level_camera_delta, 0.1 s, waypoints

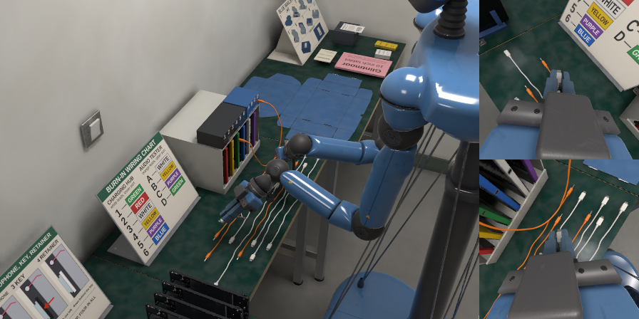R 149 1304 1663, -19 76 63, 96 2 27, 12. L -51 1279 1334, -73 64 -25, -32 0 95, 12. Base. Camera 1395, 0 62 79, 100 1 0

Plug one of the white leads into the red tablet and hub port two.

R518476490503481500488 L546494548501526500488 B501500501
